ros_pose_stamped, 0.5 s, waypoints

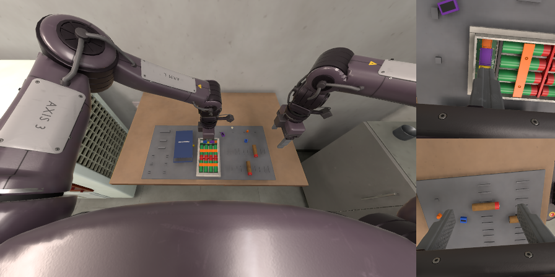R 426 -281 157, 0 0 -100, -100 1 0, 80. L 478 -4 53, -1 0 -100, -100 1 1, 0. Base. Head 0 58. Camera 125 -3 625, 53 0 -85, 0 -100 0
right_pose: {position: {x: 0.4259, y: -0.2815, z: 0.1573}, orientation: {x: 0.704, y: -0.710, z: 0.000, w: 0.001}}
right_gripper: {position: 0.0799}
left_pose: {position: {x: 0.4781, y: -0.0043, z: 0.0533}, orientation: {x: 0.705, y: -0.709, z: -0.003, w: 0.001}}
left_gripper: {position: 0.0000}
base: {forward: 0.0000, left: 0.0000, turn_left: 0.000}
head: {pan: -0.001, tilt: 1.012}

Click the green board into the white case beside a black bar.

right_pose: {position: {x: 0.4259, y: -0.2813, z: 0.1573}, orientation: {x: 0.704, y: -0.710, z: 0.000, w: 0.001}}
left_pose: {position: {x: 0.4786, y: -0.0045, z: 0.0357}, orientation: {x: 0.705, y: -0.709, z: -0.003, w: 0.001}}
left_gripper: {position: 0.0001}
base: {forward: 0.0000, left: -0.0001, turn_left: 0.000}
